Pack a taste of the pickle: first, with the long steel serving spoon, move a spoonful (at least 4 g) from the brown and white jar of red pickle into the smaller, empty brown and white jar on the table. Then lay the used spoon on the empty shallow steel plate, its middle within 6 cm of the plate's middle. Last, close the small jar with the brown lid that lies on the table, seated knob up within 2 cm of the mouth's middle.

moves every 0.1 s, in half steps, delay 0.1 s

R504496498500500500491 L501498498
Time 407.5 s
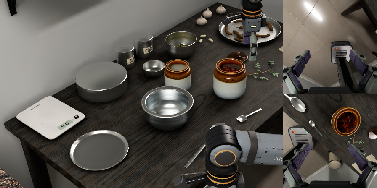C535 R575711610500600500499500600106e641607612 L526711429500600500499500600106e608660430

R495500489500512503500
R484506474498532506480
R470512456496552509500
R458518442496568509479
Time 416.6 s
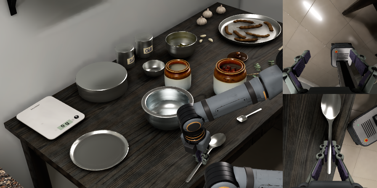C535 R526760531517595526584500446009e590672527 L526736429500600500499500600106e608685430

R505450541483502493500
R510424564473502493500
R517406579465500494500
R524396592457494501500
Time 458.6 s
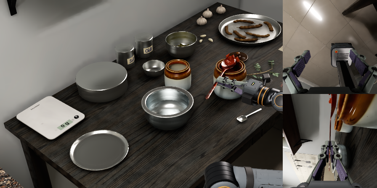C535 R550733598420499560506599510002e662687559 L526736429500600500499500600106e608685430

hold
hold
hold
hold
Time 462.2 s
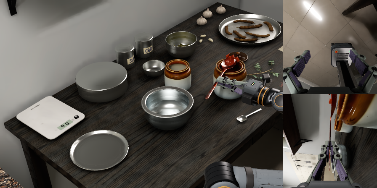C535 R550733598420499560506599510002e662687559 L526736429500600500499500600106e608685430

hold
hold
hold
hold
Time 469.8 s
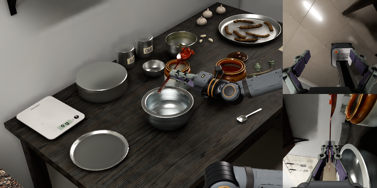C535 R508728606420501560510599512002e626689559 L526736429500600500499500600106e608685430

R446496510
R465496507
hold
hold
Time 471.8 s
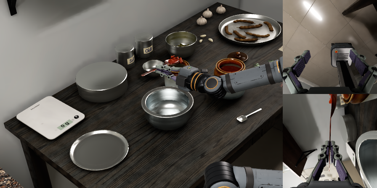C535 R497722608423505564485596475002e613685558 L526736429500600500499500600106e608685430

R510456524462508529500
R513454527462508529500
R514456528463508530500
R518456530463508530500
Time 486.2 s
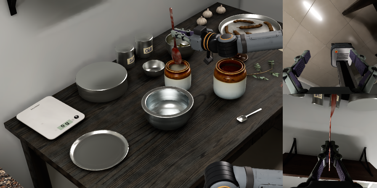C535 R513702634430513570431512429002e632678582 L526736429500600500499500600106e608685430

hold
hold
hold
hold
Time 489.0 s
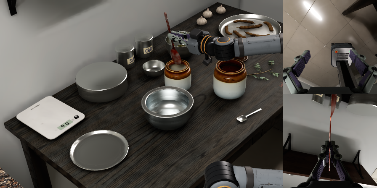C535 R509703630430512570435528430002e630680579 L526736430500600500499500600106e608685430

R466520448538490466500
R469524450538490466500
R471526452539490467500
R474530451539490467500
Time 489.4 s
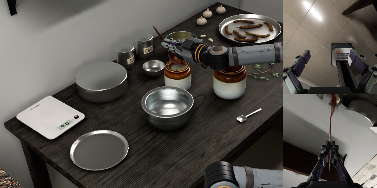C535 R504707622429511569446554435002e624683571 L526736429500600500499500600106e608685430

R475534452539490467500
R480536456540490469500
R482536460540492469500
R487538463540492469500
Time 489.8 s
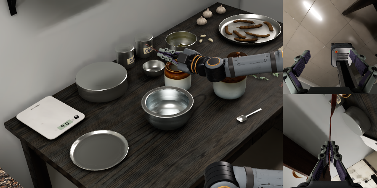C535 R499713615427508567462578450002e618685563 L526736429500600500499500600106e608685430

R489540465540490469500
R494540468541490471500
R496538472542490469500
R499536477542492469500
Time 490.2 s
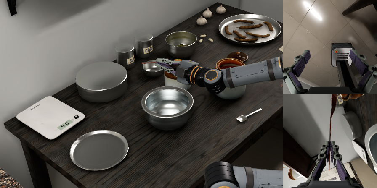C535 R498719610425505566476591465002e615685559 L526736429500600500499500600106e608685430

R500530480542492469500
R503524485541492471500
R508520489540492469500
R510518493540492469500
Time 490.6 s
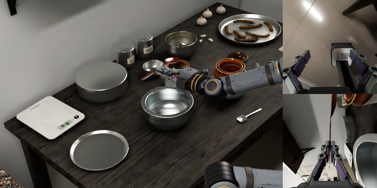C535 R497725607423503563493599487002e613685557 L526736429500600500499500600106e608685430

R509514494538492471500
R495502486534488478500
R474486471524484488500
R445464447515476496500
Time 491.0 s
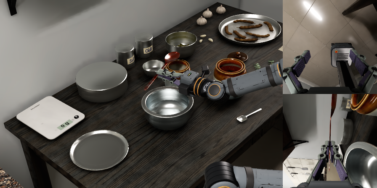C535 R498727606420502560508599508002e613685557 L526736429500600500499500600106e608685430

R421450425508472503500
R407440410505468504500
R403434402502466504500
R405432399500464503500
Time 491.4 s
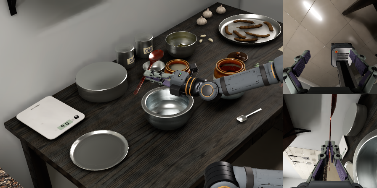C535 R483719593411499545505599514002e606682554 L526736429500600500499500600106e608685430

R407430397499464502500
R411428398500466500500
R412426396500468497500
R415424396499470494500
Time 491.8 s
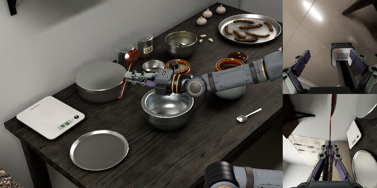C535 R470710578404498529503599514002e600679551 L526736429500600500499500600106e608685430

R415422396499472492500
R419416397499474492500
R424410397499474492500
R428406398498476489500
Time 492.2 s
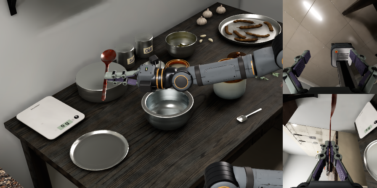C535 R454696560401503513505599514002e589671546 L526736429500600500499500600106e608685430

R433402402499480487500
R439398404499482487500
R447398407501484488500
R460406416501484488500
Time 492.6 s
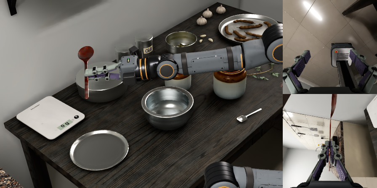C535 R443681545400510502510598515002e580662541 L526736429500600500499500600106e608685430

R472422430501488491500
R487448453
R496470475501496498500
hold
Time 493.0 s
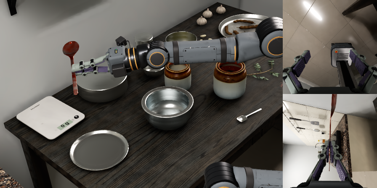C535 R439672536401514497513598516002e577656538 L526736429500600500499500600106e608685430

R505492496
hold
hold
hold
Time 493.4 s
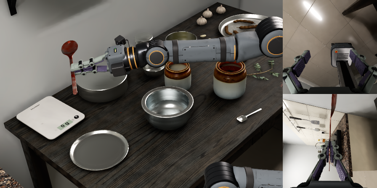C535 R438672536401514497513598516002e577656538 L526736429500600500499500600106e608685430

hold
hold
R508494499
hold
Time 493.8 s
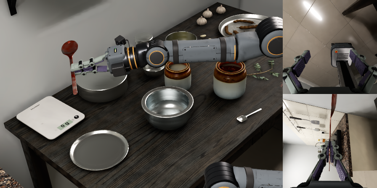C535 R439672536401514497513598516002e577657538 L526736429500600500499500600106e608685430

hold
hold
R506496499
hold
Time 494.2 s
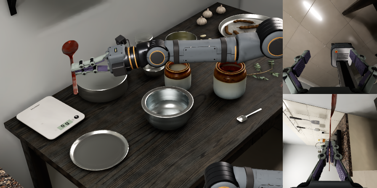C535 R439671536401514497513598516002e577657538 L526736429500600500499500600106e608685430

hold
hold
R506500499 L503502500
R506506499e496504502 L503510500e494508501
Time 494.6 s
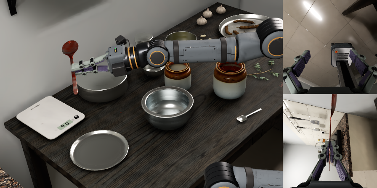C535 R439672536401514497513598516002e577657538 L526737429500600500499500600106e608685430

R506518499e497516500 L503520500e494520501
R506530499e497530500 L503532500e494534501
R504542501e494540501 L502542501e494544501
R504552501e494546501 L502552501e494550501
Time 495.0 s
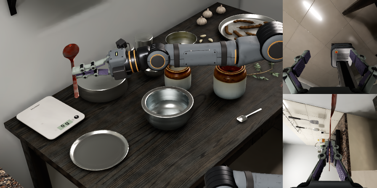C535 R439675536401514497513598516002e577660538 L526740429500600500499500600106e608688430

R504560501e494548501 L502562501e496554499
R506564499e494548501 L503566500e496554499
R506560499e494548501 L503562500e496554499
R506554499e496548499 L503556500e496554499
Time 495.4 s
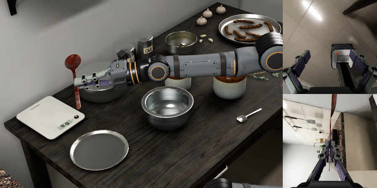C535 R439686536401514497513598516002e577668538 L526751429500600500499500600106e608696430

R506550499e496548499 L503554500e496554499
R506552499e496548499 L503554500e496554499
R506550499e496548499 L503554500e496554499
R506552499e496548499 L503554500e496552499
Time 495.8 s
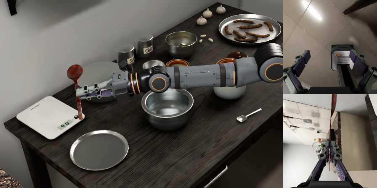C535 R439695536401514497513598516002e577677538 L526760429500600500499500600106e608705430

R504550498e496546499 L501552498e494552501
R506550499e496548499 L501552498e494552501
R504548498e496548499 L500550500e494552501
R506550499e496550499 L502552501e494554501
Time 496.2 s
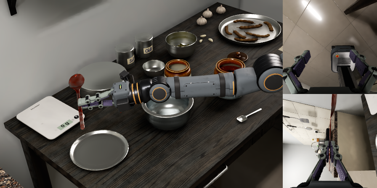C535 R439704536401514497513598516002e577686538 L526769429500600500499500600106e608714430

R506550499e497550500 L502552501e494554501
R506552499e497550500 L503554500e496554499
R506552499e497550500 L503552500e496554499
R506552499e496550499 L503554500e496554499
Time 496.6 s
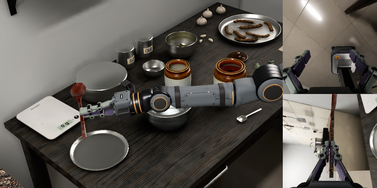C535 R439714536401514497513598516002e577697538 L526779429500600500499500600106e608725430

R506552499e496550499 L503554500e496554499
R506552499e496548499 L503554500e496554499
R504550498e496548499 L502554501e496552499
R504550498e496548499 L502552501e494554501
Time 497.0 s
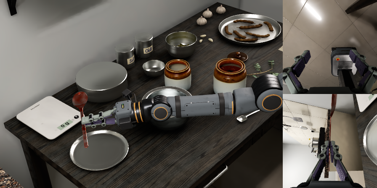C535 R439722536401514497513598516002e577704538 L527786429500600500499500600106e608732430

R504552498e496550499 L502554501e494554501
R506550499e497552500 L503552500e496554499
R506550499e497550500 L503552500e496554499
R506550499e497550500 L503552500e496552499
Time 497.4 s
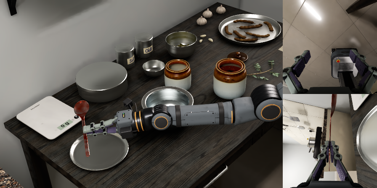C535 R439730536401514497513598516002e577713538 L526795429500600500499500600106e608741430

R506548499e497550500 L501548498e496552499
R504540501e497550500 L500542500e494552501
R503530500e497544500 L500532500e494544501
R503518500e497528500 L502520501e494530501
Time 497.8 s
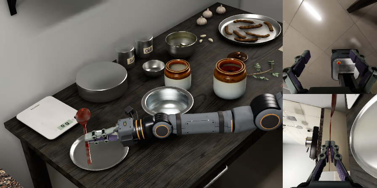C535 R439738536401514497513598516002e577722538 L526803429500600500499500600106e608750430

hold
R506500499
hold
hold
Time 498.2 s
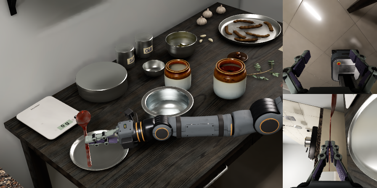C535 R439740536401514497513598516002e577726538 L526805429500600500499500600106e608754430

hold
hold
hold
hold
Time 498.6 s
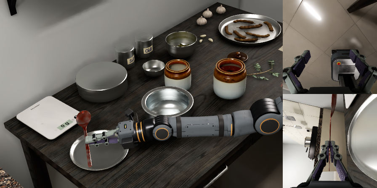C535 R439740536401514497513598516002e577726538 L527805429500600500499500600106e608754430

hold
hold
hold
hold
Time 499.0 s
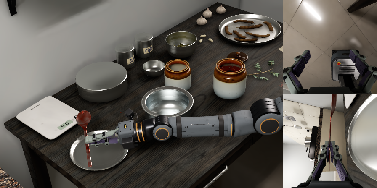C535 R439740536401514497513598516002e577726538 L527805429500600500499500600106e608754430

hold
hold
hold
hold
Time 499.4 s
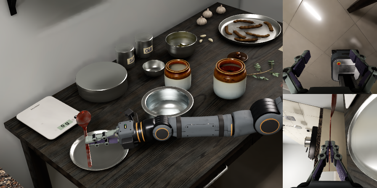C535 R439740536401514497513598516002e577726538 L527805429500600500499500600106e608754430

hold
hold
hold
hold
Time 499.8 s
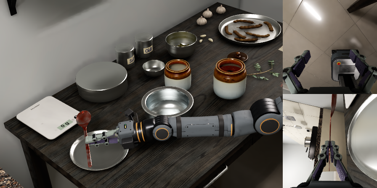C535 R439740536401514497513598516002e577726538 L527805429500600500499500600106e608754430

hold
hold
hold
hold
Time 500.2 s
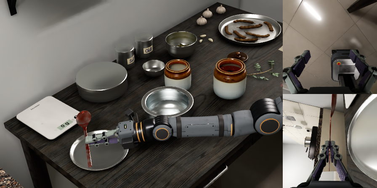C535 R439740536401514497513598516002e577726538 L527805429500600500499500600106e608754430

hold
hold
hold
hold
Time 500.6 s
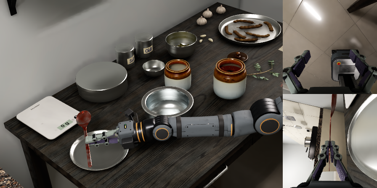C535 R439740536401514497513598516002e577726538 L527805429500600500499500600106e608754430

hold
hold
hold
hold
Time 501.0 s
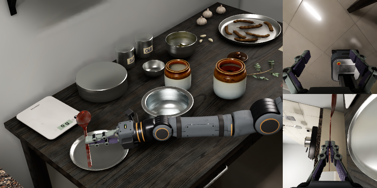C535 R439740536401514497513598516002e577726538 L527805429500600500499500600106e608754430

hold
hold
hold
hold
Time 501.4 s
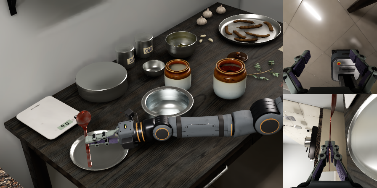C535 R439740536401514497513598516002e577726538 L527805429500600500499500600106e608754430

hold
hold
hold
hold
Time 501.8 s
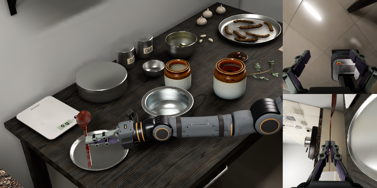C535 R439740536401514497513598516002e577726538 L527805429500600500499500600106e608754430

hold
hold
hold
hold
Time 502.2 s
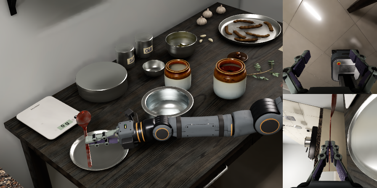C535 R439740536401514497513598516002e577726538 L527805429500600500499500600106e608754430

hold
hold
hold
hold
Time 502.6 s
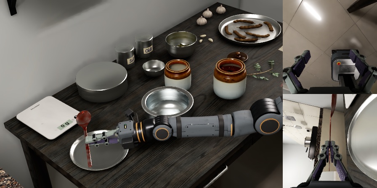C535 R439740536401514497513598516002e577726538 L527805429500600500499500600106e608754430

hold
hold
hold
hold
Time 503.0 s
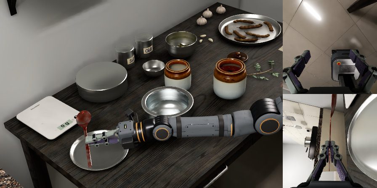C535 R439740536401514497513598516002e577726538 L527805429500600500499500600106e608754430

hold
hold
hold
hold
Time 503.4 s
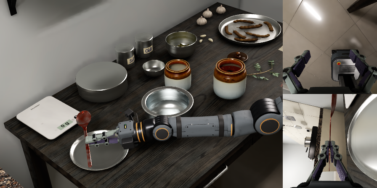C535 R439740536401514497513598516002e577726538 L527805429500600500499500600106e608754430

hold
hold
hold
hold
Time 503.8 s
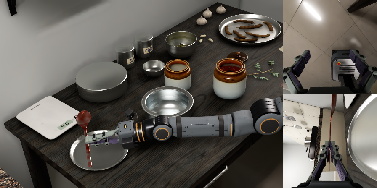C535 R439740536401514497513598516002e577726538 L527805429500600500499500600106e608754430

hold
hold
hold
hold
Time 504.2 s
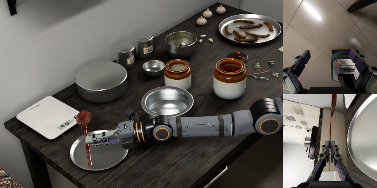C535 R439740536401514497513598516002e577726538 L527805429500600500499500600106e608754430

hold
hold
hold
hold
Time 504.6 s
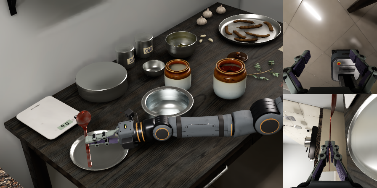C535 R439740536401514497513598516002e577726538 L527805429500600500499500600106e608754430

hold
hold
hold
hold
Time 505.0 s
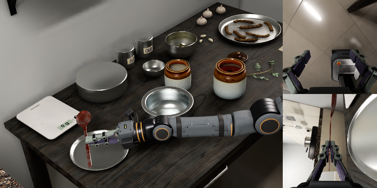C535 R439740536401514497513598516002e577726538 L527805429500600500499500600106e608754430

hold
hold
hold
hold
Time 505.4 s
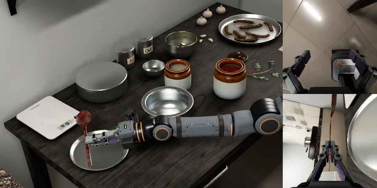C535 R439740536401514497513598516002e577726538 L527805429500600500499500600106e608754430

hold
hold
hold
hold
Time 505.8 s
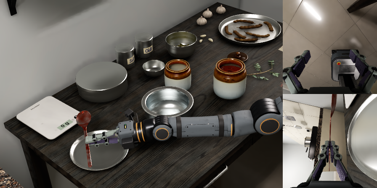C535 R439740536401514497513598516002e577726538 L527805429500600500499500600106e608754430

hold
R512504497501496488500
R521512498500494476500
R530520497503492462500
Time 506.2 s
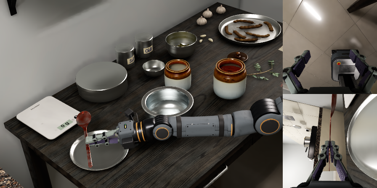C535 R440741536401517496516597516002e577726538 L526805429500600500499500600106e608754430

R534522498502490457500
R536524499504488454500
R536524499504488454500
R533524499505488452500
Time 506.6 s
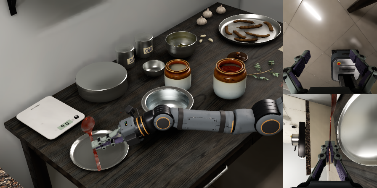C535 R444745535408539491537591519002e578728539 L527805429500600500499500600106e608754430

R533524499505488452500
R530528500506488455500
R528530498507488460500
R523530499506490472500
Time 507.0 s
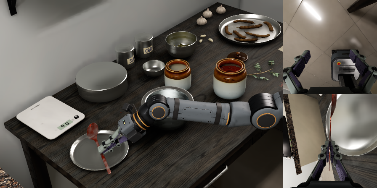C535 R449750535422562487558578525002e575723541 L527805429500600500499500600106e608754430

R516528499504494481500
R510526500
R507524500
R504516501
